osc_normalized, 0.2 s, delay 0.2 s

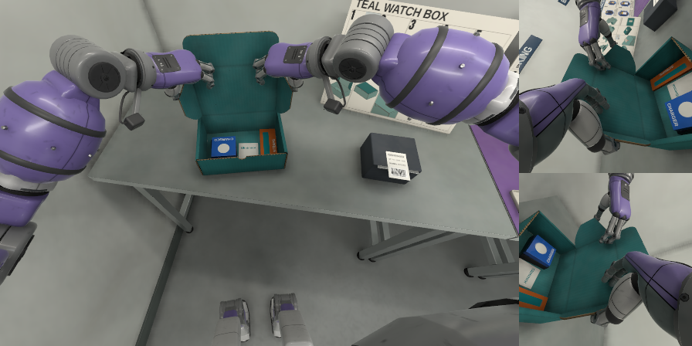R 539 -93 1051, 55 0 -84, 34 92 22, 58, tips 16 10 125, 24 82 125, 5 84 125, -10 41 66. L 540 106 1049, 55 0 -84, -34 92 -22, 57, tips 15 -11 124, 24 -82 126, 6 -82 125, -10 -40 66. Base. Head -6 60. Camera 103 -7 1388, 50 -5 -87, -10 -99 0

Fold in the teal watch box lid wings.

[-0.010, 0.031, -0.002, 0.000, 0.000, 0.000, 0.21, -0.001, -0.007, -0.006, -0.001, 0.005, -0.003, 0.001, 0.006, -0.004, 0.000, 0.000, 0.003, -0.007, -0.030, 0.001, 0.000, 0.000, 0.000, -0.12, 0.000, 0.000, 0.000, 0.000, 0.000, 0.000, 0.000, 0.000, 0.000, 0.000, 0.000, 0.000, 0.000, 0.000, 0.000, 0.000, 0.000]
